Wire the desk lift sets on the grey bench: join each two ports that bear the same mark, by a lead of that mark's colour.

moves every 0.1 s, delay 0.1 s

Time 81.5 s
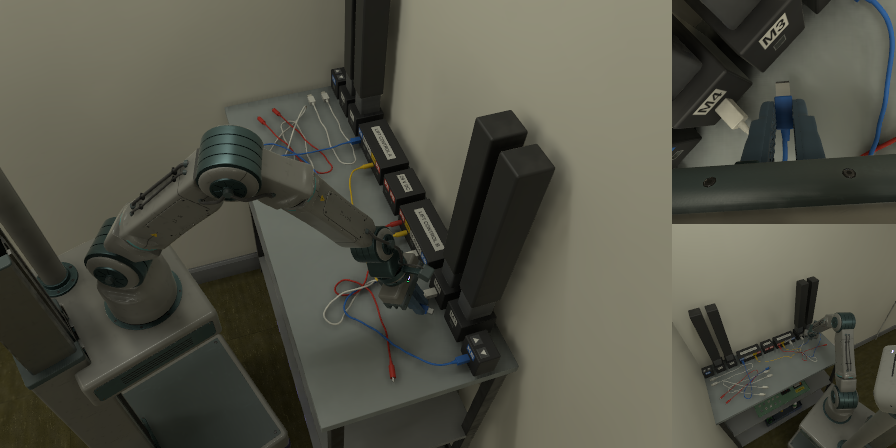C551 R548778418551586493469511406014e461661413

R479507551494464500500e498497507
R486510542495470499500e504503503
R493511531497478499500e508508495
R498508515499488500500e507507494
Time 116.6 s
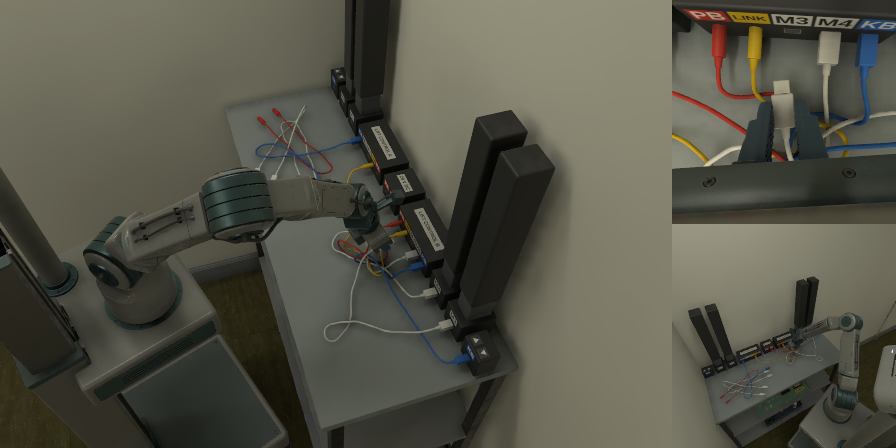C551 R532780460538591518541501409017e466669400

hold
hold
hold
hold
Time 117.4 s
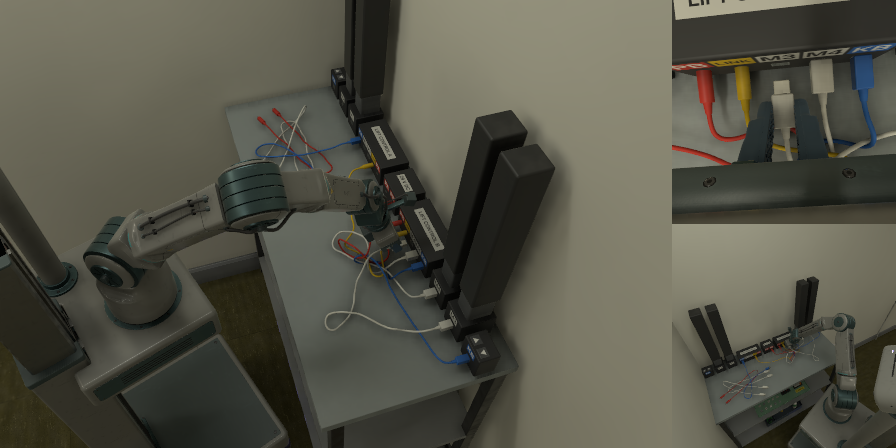C551 R540783462540591514531501405017e470672405

R507504502
R506503502
R505502502
R505500502
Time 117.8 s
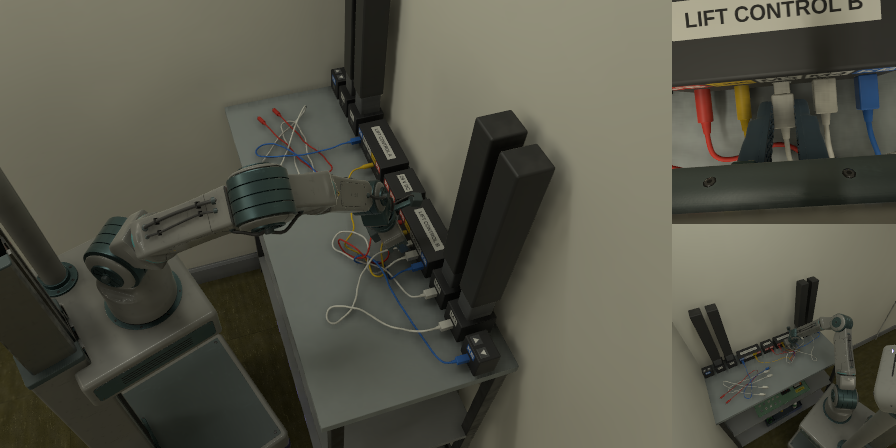C551 R543785463541590514531500405017e473675406

hold
hold
hold
R504500501
R507500502
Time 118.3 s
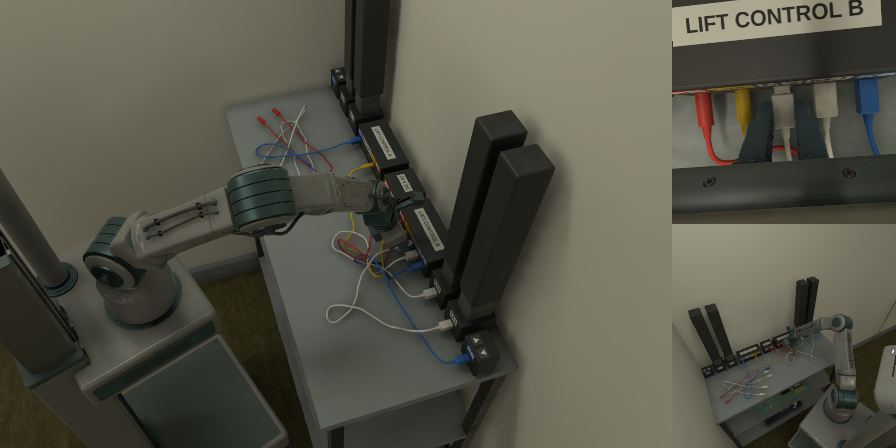C551 R544785463541590513531500405017e473676406

R511500504
R514500505
R514500505
R509500503
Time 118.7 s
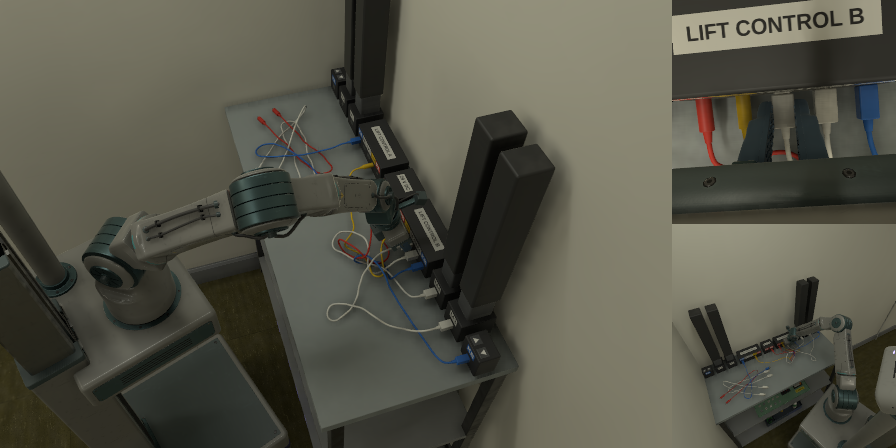C551 R545785463540591513531500405017e475677406

R506500502
R502500501
R500500500
R499500500
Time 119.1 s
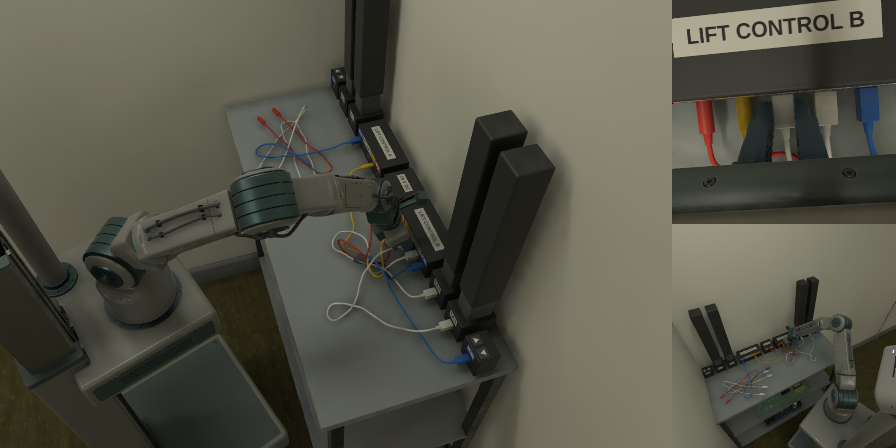C551 R545785463540591513531500405017e474677406

hold
hold
R499500500500500500510
R499500500500500500508
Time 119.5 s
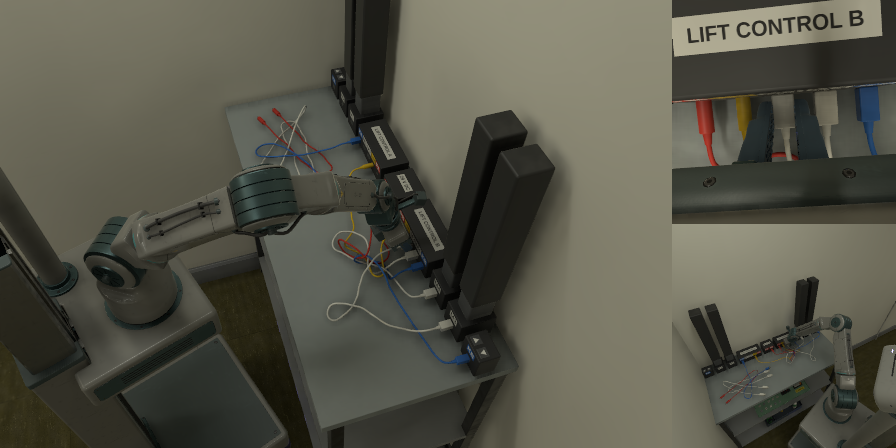C551 R545785463541590514531500405017e474676406

hold
hold
hold
hold
R496490498e494494494
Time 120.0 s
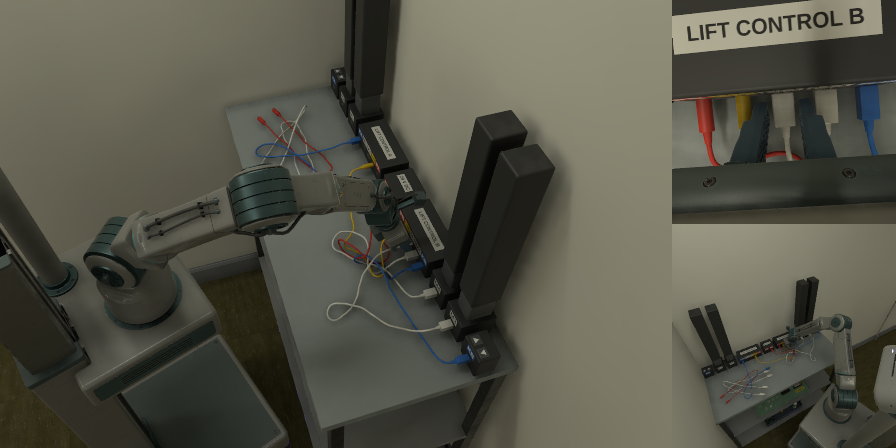C551 R545785463541590514531500405025e474676407

R490480500501500500500e489488492
R486478515504500501500e490489497
R485482536508500503508e497495504
R483489553510500504500e503500512
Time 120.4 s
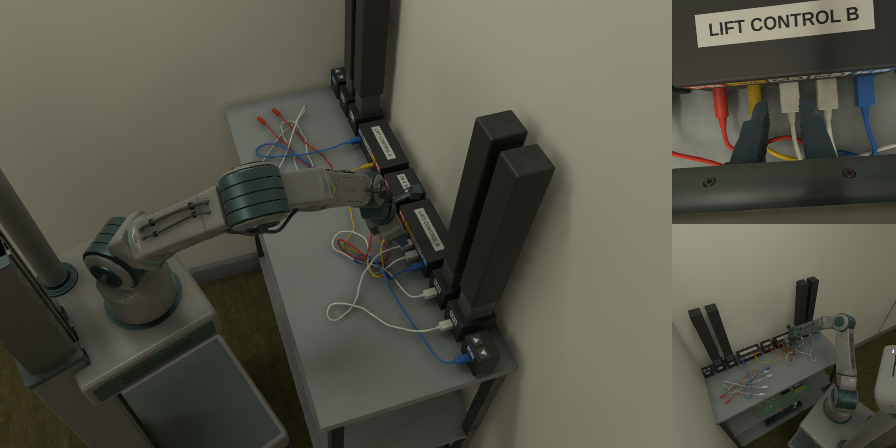C551 R541778466541590516531503405025e470672405

R480494561511500504500e506504518
R478498564512500504500e508507522
R478500564513500504500e509508524
R478501564513500504500e509508527
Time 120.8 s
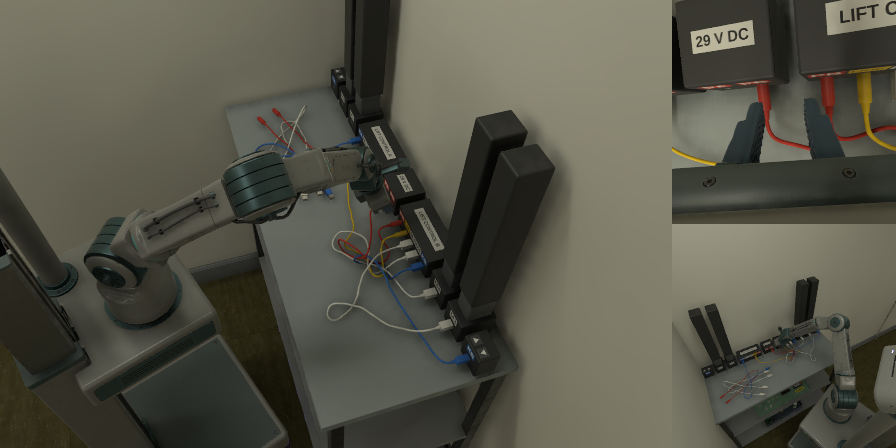C551 R533775491535588531530520407033e473674412

R478502564512500504500e508510531
R479504564512500504500
R480505564513500504500
R479506564513500504500
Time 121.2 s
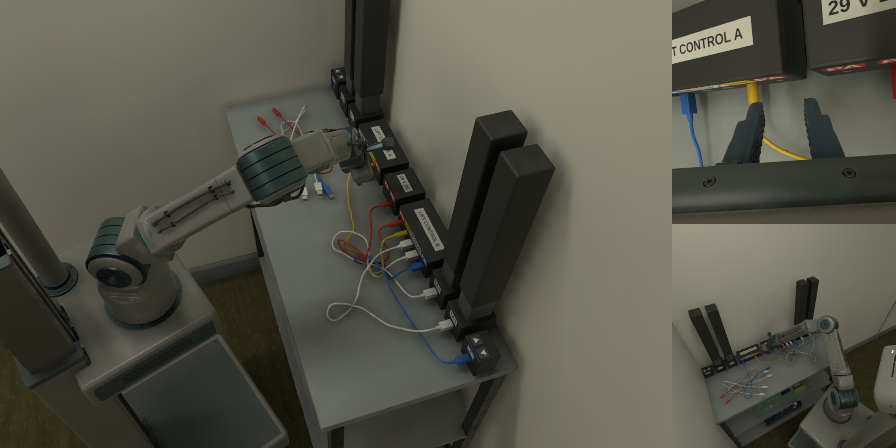C551 R524776519530583547528539412033e476678426

R480508562512500504500e501513542
R485509551510500503500e500513537
R491510537508500503500e496508532
R496505519e496503520
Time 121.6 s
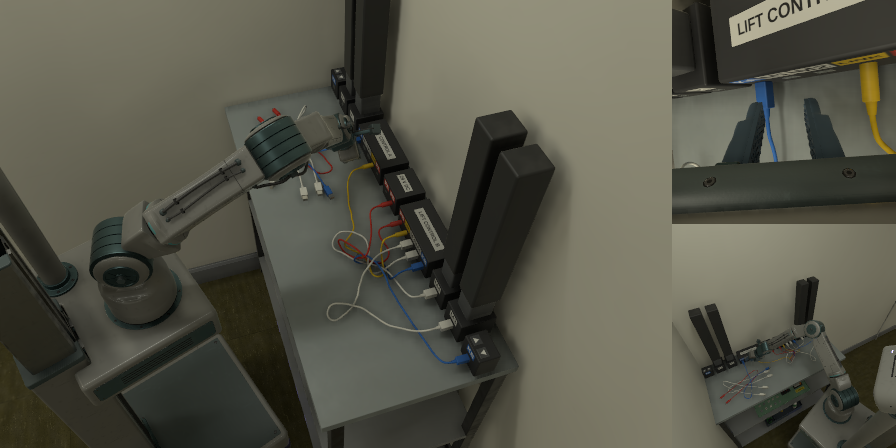C551 R516780546525575561525555421033e477683443

R499502506e498501507
Re499500501
hold
hold
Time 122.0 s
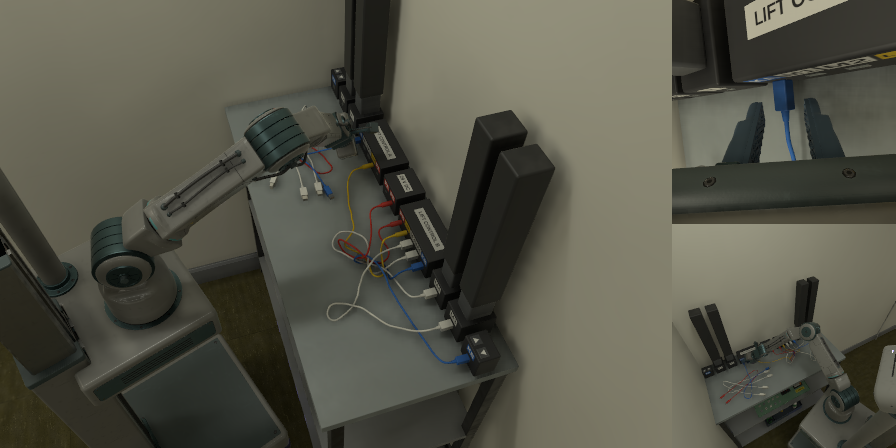C551 R515781551524574563524559423033e475684449

R503506505500500500494
R505512510500499500500
R504513511
R503509507
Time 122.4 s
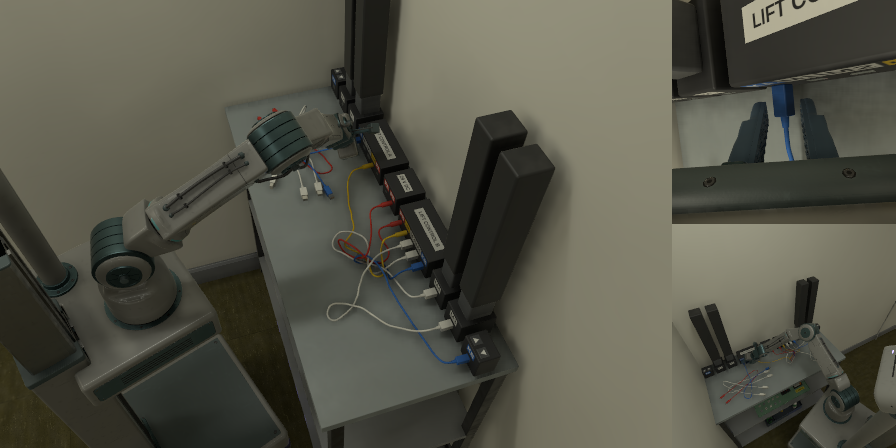C551 R516784553524574563525558423027e477688450

R501504504
hold
hold
R500500499500500499473
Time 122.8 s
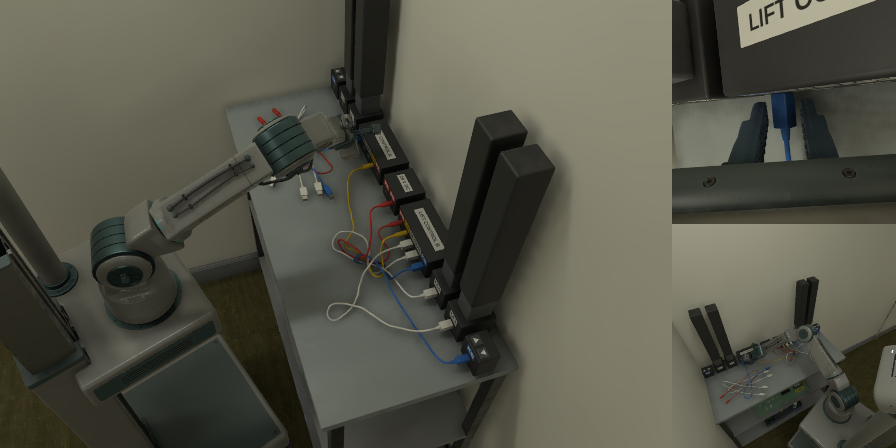C551 R516787555524574563525558423027e478691451

hold
R500500500
hold
hold
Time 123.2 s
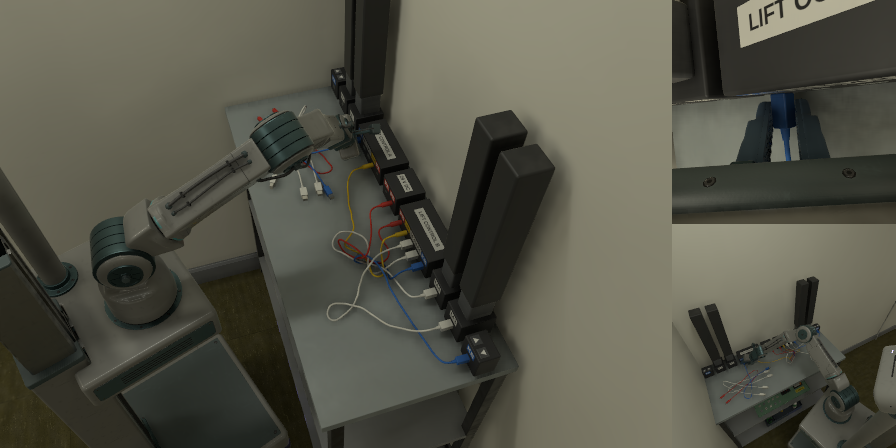C551 R516787555524573563526558423018e477690453

hold
R498500499e502501497
R495500498e500498498
R493500497e498496500
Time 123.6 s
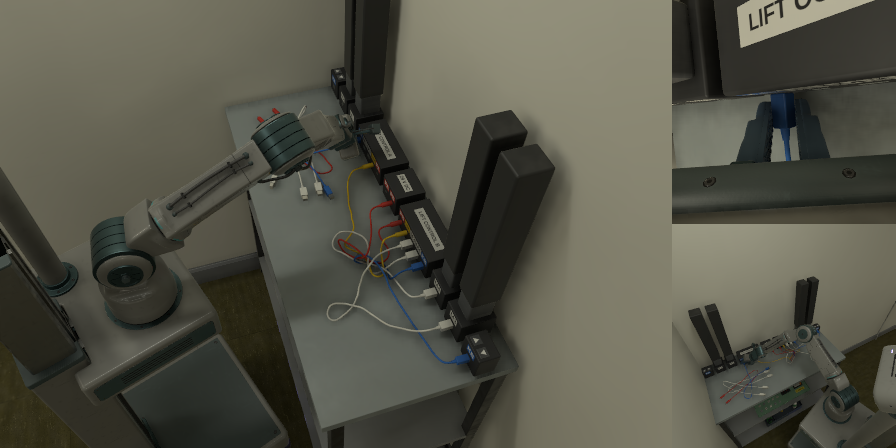C551 R516787555524573563526558423018e478690452

R491500496
R488500495
R485500494e499495497
R480500492e503498489
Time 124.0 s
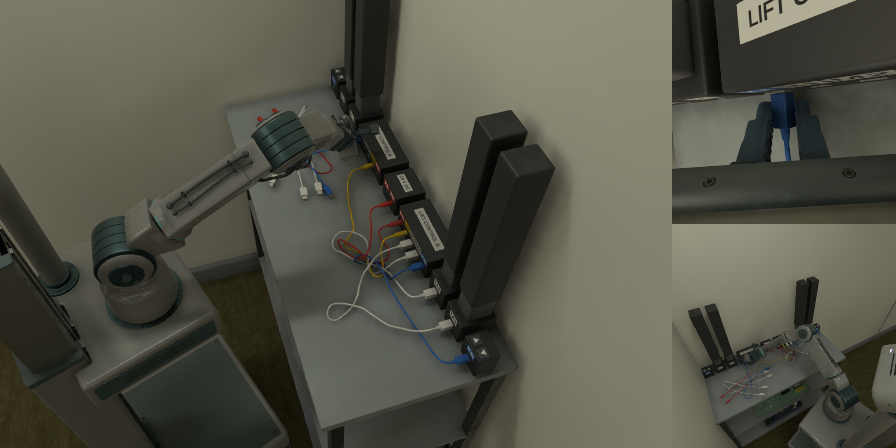C551 R516787555525573564526558423018e477689452

R476500491
R488500495
R498501499
R500500500
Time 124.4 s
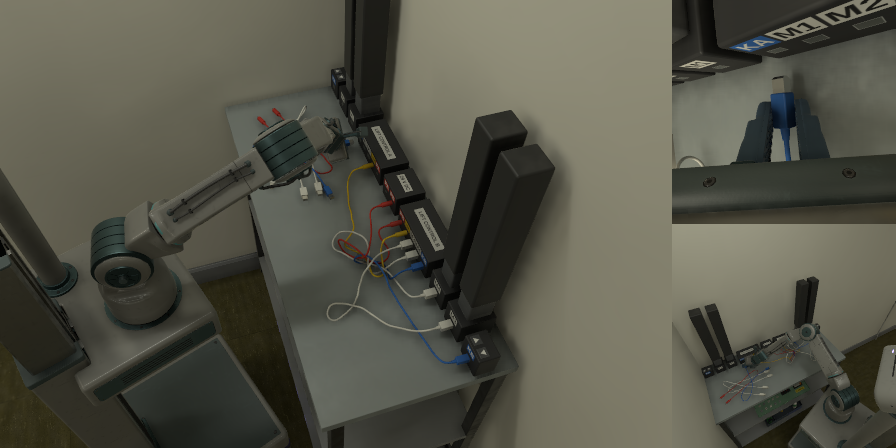C551 R508787552524574563526558423018e479689447

R501499499
R501498499
R501490499
R499482502
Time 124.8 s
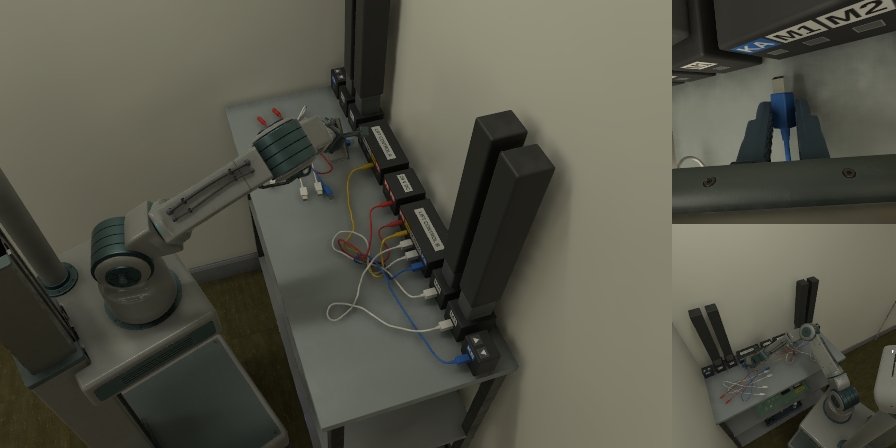C551 R509786552524574563526558423018e479689447

R493479514
R486481529e487492519
R480489541e494507523
R477497547e494514531
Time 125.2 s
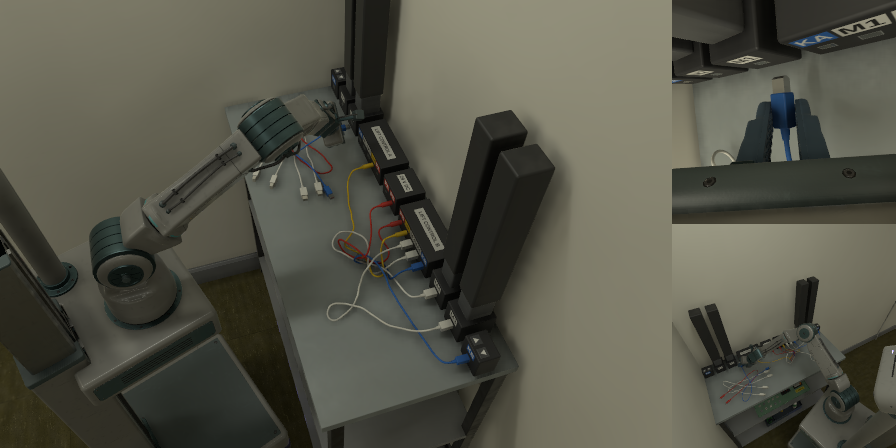C551 R505778561524574563526558423018e473682453

R476501551
R475503551
R476503550501501500500
R477502550
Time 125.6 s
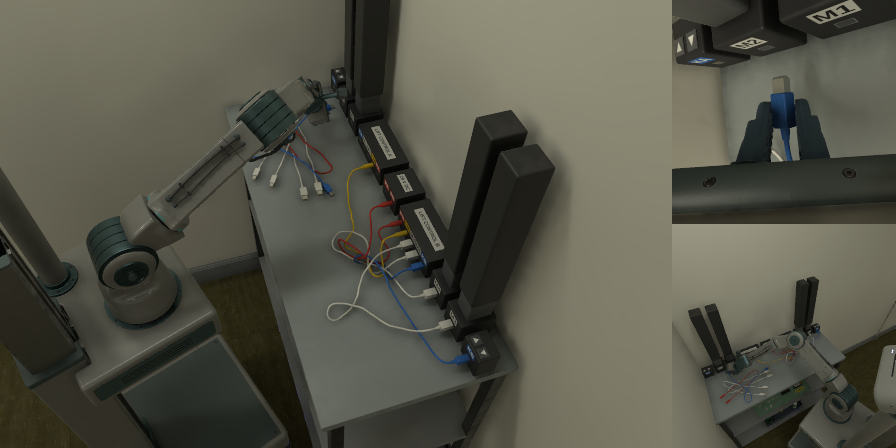C551 R494779583524574563525558423018e469690468

R479505551
R484509550
R492513540
R499514529
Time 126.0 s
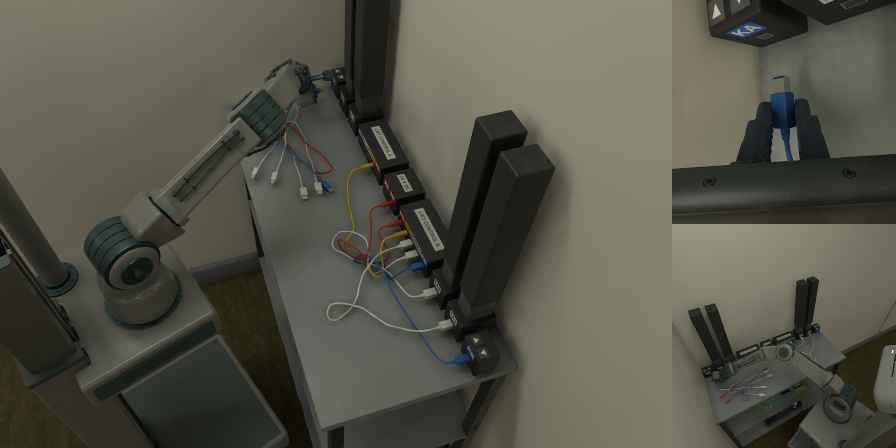C551 R486782604524573563525558423018e462703485

R502508515
hold
hold
hold
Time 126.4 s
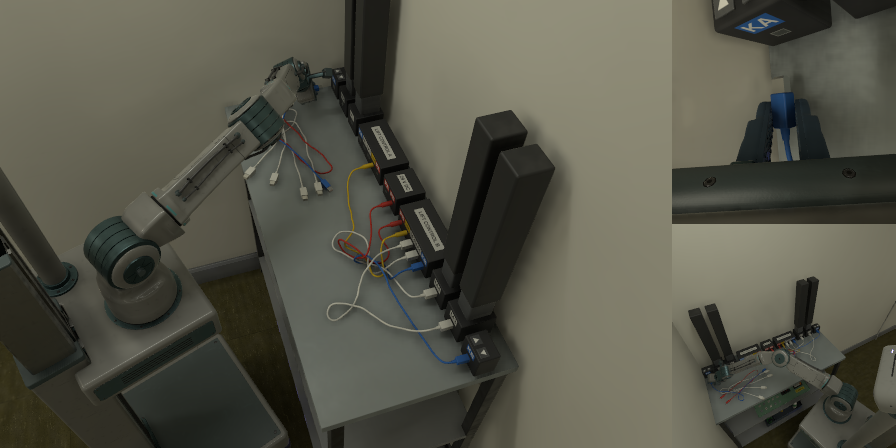C551 R486785610525573564525559423018e460712491

R503500500
R513500503500500501500
R522501506
R520503506
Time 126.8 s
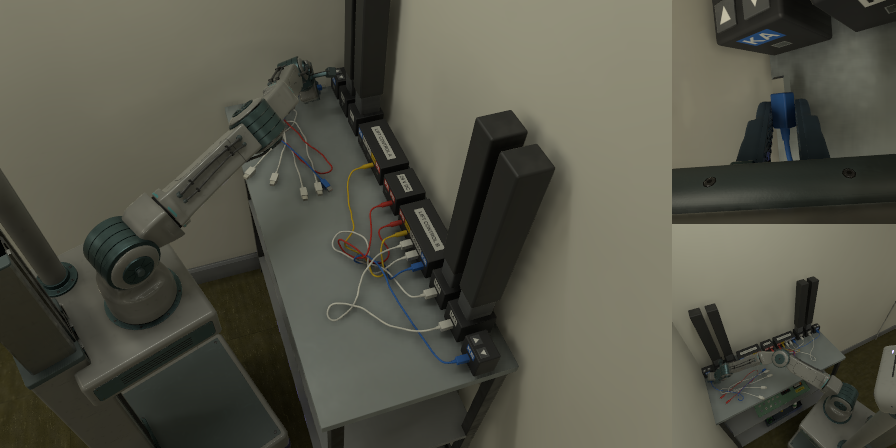C551 R490785611524573564525559423018e460714491

R511504505501500501500
R505502504
R505503503
R505501503
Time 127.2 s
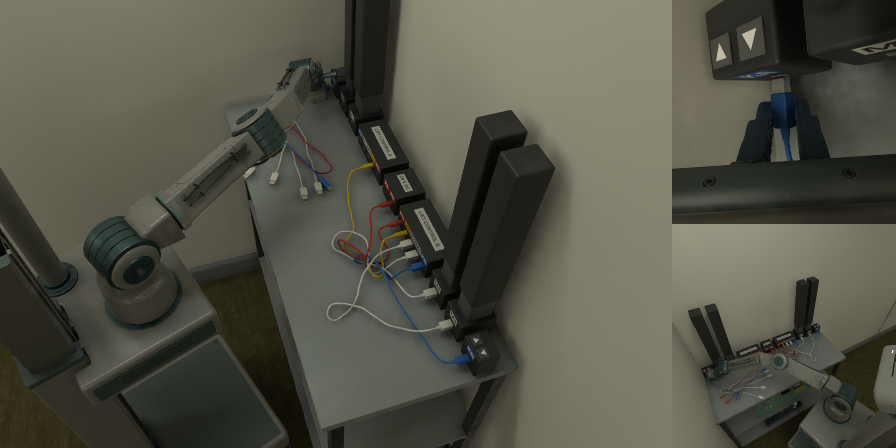C551 R495786613523573564524559423018e460721492

R505500502
hold
R503500501
R503500501
R504500501500501499500
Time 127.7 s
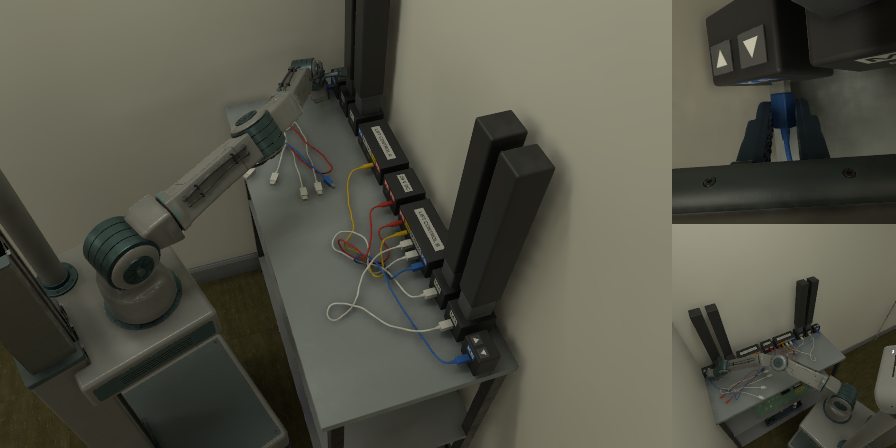C551 R496786613523573564524559423018e460723493

hold
hold
R506500501
R509500502
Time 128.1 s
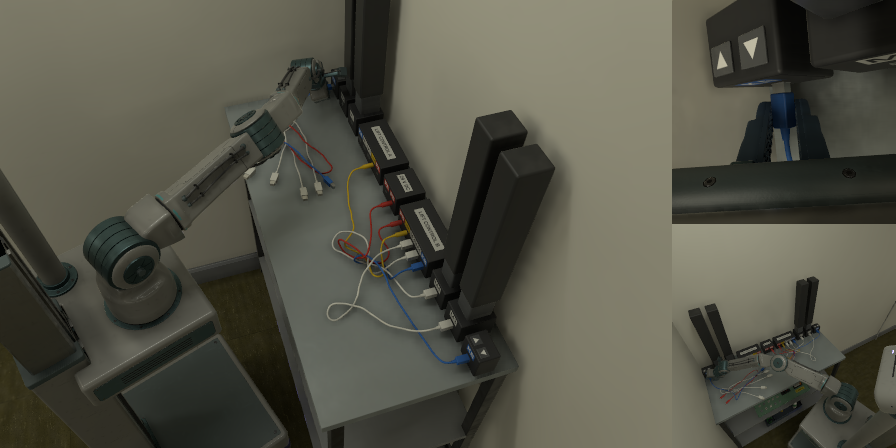C551 R496786614524573564524559423018e459723494

R513499504
R516500505
R516500504
R513500504
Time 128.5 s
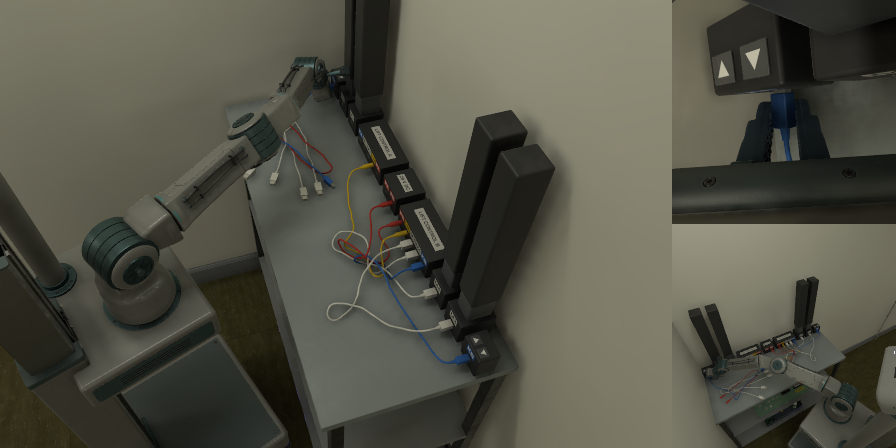C551 R498786614523574563523558422018e457727495

R507500502
R503500500
R502500499
R501500499
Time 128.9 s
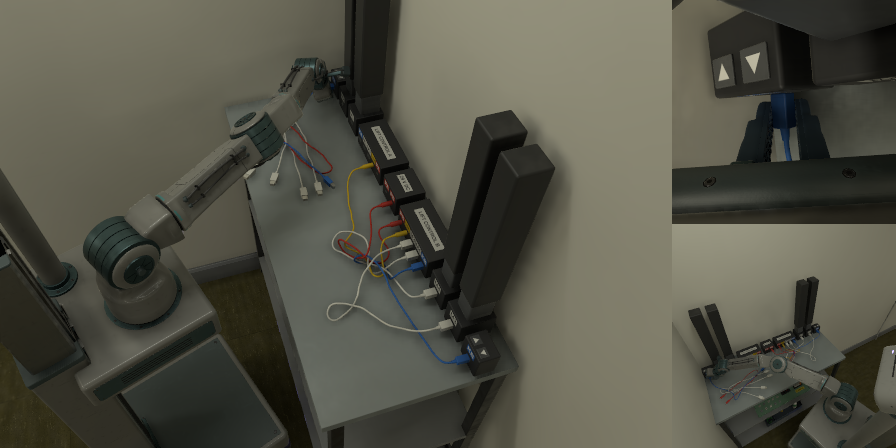C551 R498786614523573564524559423018e458726495

R502500499
R501500499500501500500
hold
hold
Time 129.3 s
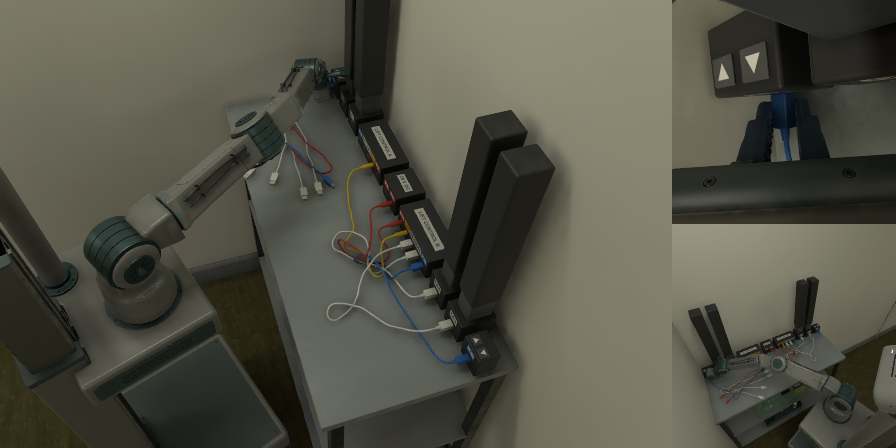C551 R498786614524573564524559423018e459725494

R501500499500501500510
R501500499500500500508
R500499500500500500500
hold
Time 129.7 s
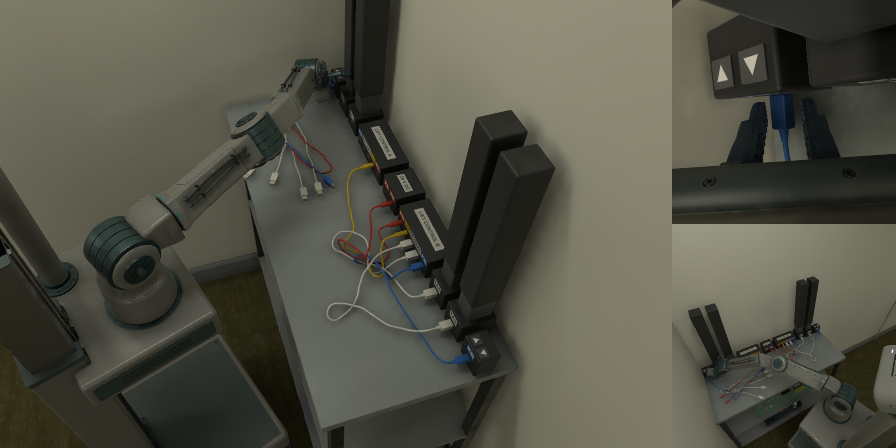C551 R498786614524573564524559423028e459725494

R499500500
hold
hold
R502500499
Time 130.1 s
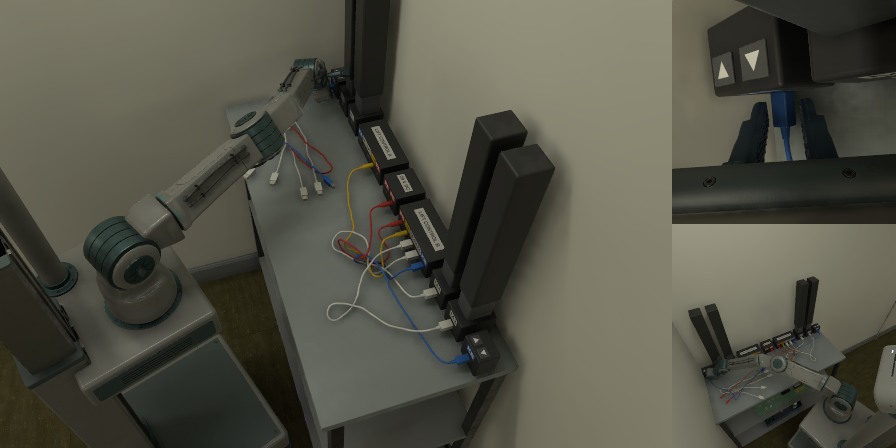C551 R498786614524573564524559423026e459725494

hold
hold
hold
R497491493e508486491
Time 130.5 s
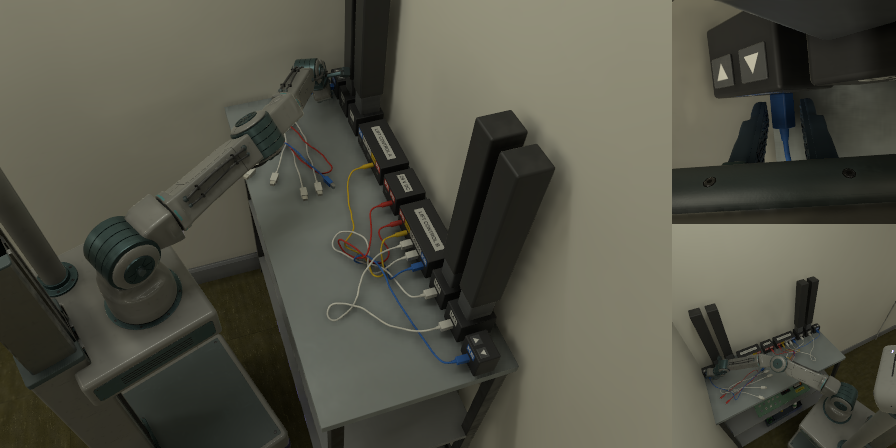C551 R498786614524573564524559423026e459725494

R494482484499502500500e514471483
R495479472496509499500e506454484
R496484463493518498514e493446490
R497489451490525499500
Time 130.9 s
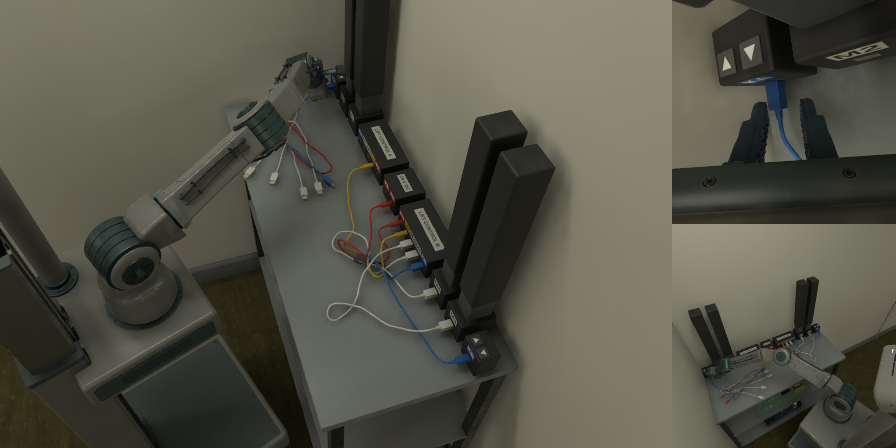C551 R496780605530575559517556419027e462713489

R498492442488529500500
R499495438488530501500
R497497438488530502500
R497499438488531503500e493481494
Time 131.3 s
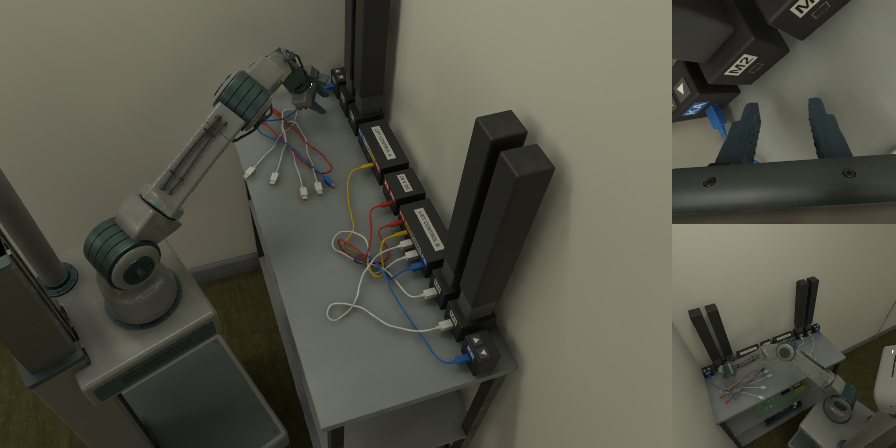C551 R495777581549582529481543412040e456692485

R496500438488531504500e498487493
R496502438488530506500
R496502438489530508500
R497503438490530509500
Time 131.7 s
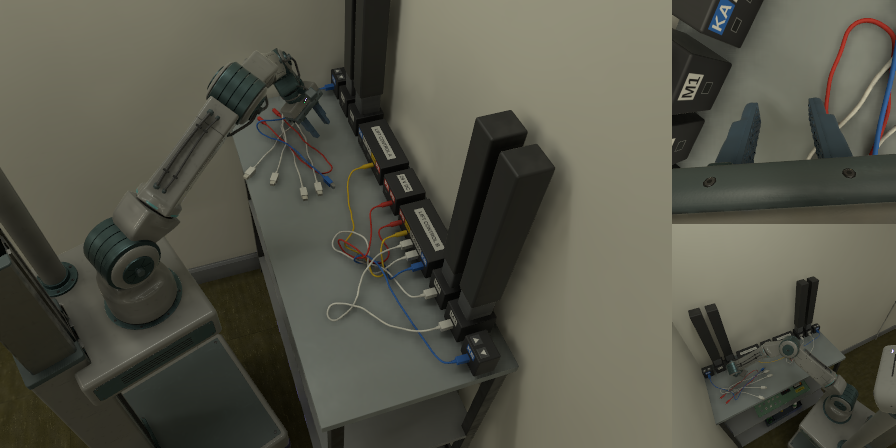C551 R494777554548588493440527424040e454684482

R496504438491530509500
R496505439493531510500e515496480
R495507442494530511500e519499477
R497510452495524510500
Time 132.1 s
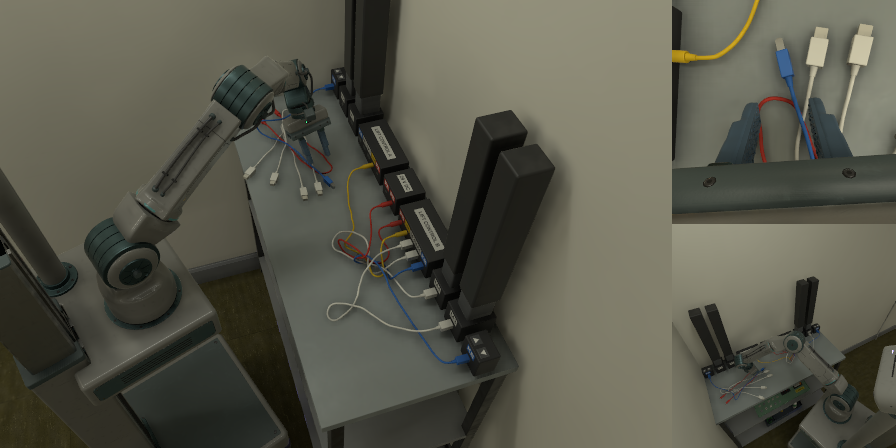C551 R492779527526590466410510457040e458681475

R497510467497518507500
R497507483499510504500
R499503494499504502500
hold
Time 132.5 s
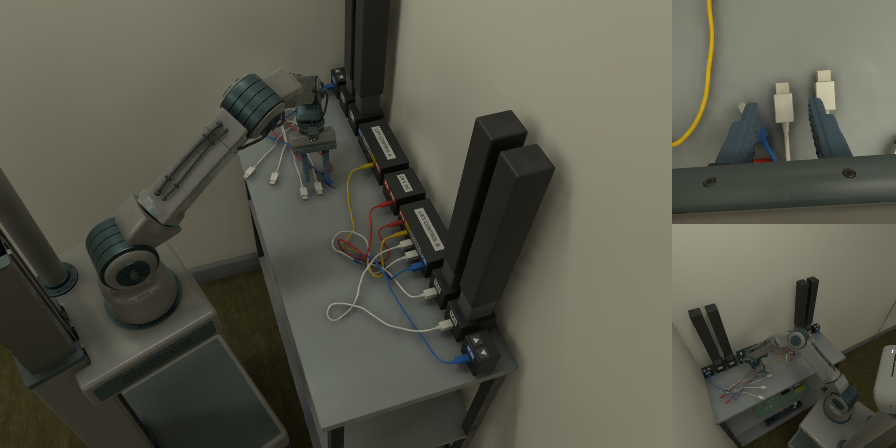C551 R491782514510591459402500478040e463681468

R500500501500500500500
hold
R500500500500500500486
hold
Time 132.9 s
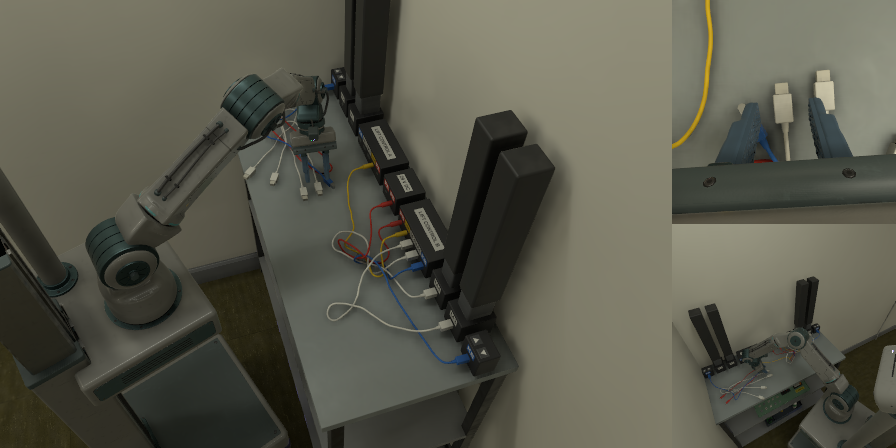C551 R491782514509591459402500478040e463681468

hold
hold
R500501500501500500500
R501508498503499501500
R503515497505499501500
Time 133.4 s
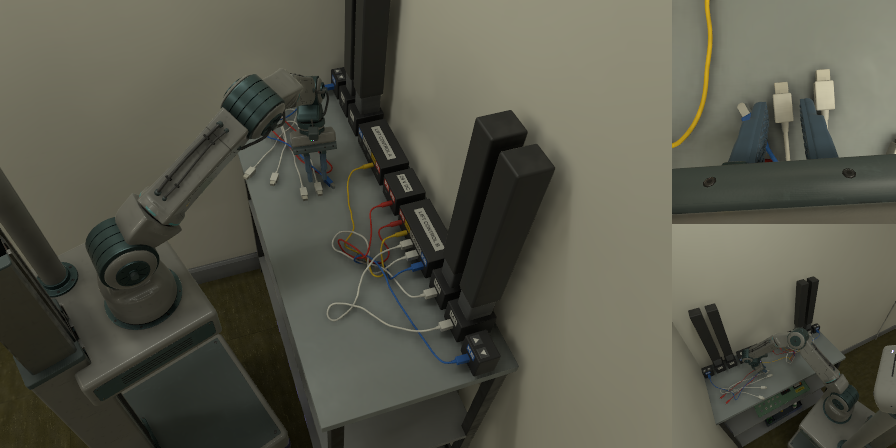C551 R491783515509591459402500478026e463681468

R502515497504500501500
R501512499
R500508500
R500505500
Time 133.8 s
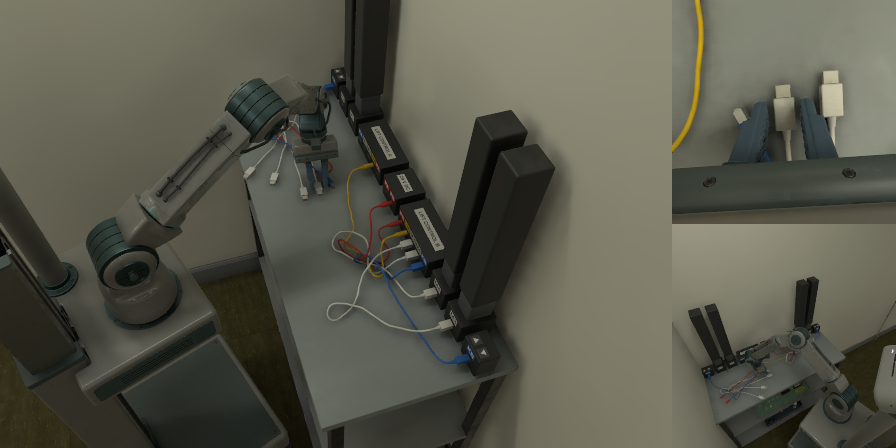C551 R492788514508593464402500478026e465683467

hold
hold
R500500501500500500474
hold
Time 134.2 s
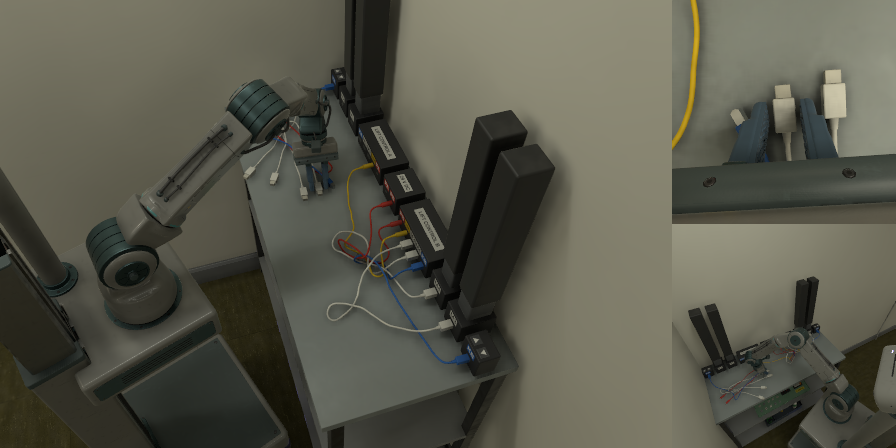C551 R492790514508593464402500478026e465683467

hold
hold
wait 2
R500490500e500495495
R500481500500498500500e498490492
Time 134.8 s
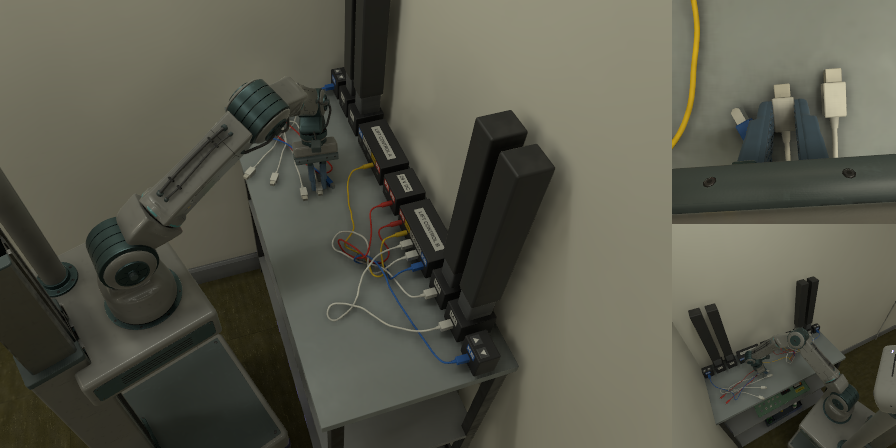C551 R492790514508593463402500478017e465683467

R502479501500489500500e495488493
R504483505500479500500e494489495
R509487510499471499500e495492497
R513490514499467499500
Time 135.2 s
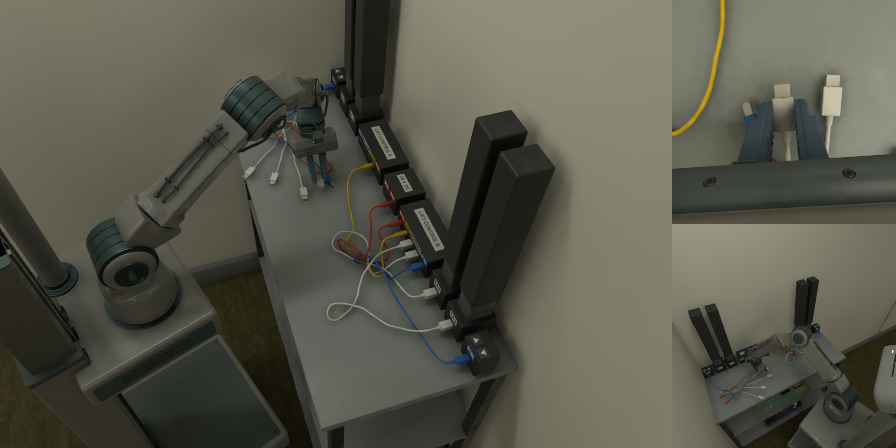C551 R493782515514593465407500462017e464679465

R515493517499466499500
R515495517499466499500
R515497517500466499500e504499494
R516499517500466499500e507501492
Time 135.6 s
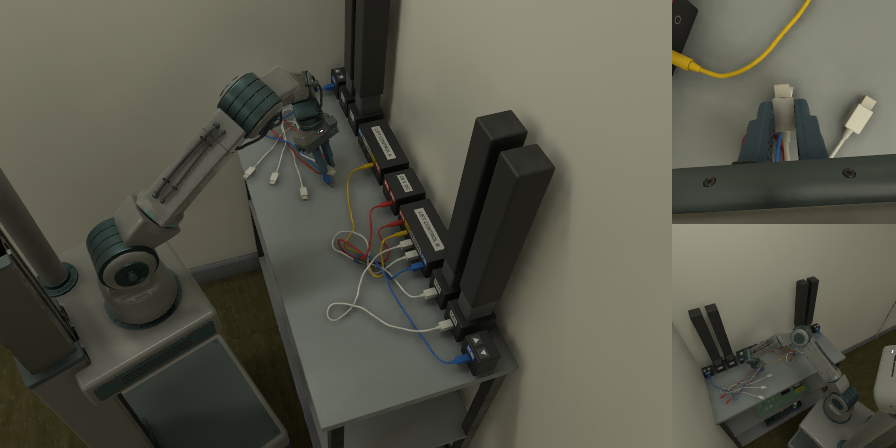C551 R499778522531592475438500422017e463677464

R517502517500466499500e507502492
R516503517500466499500e508503490
R516505516500466499500
R516507514501467499500
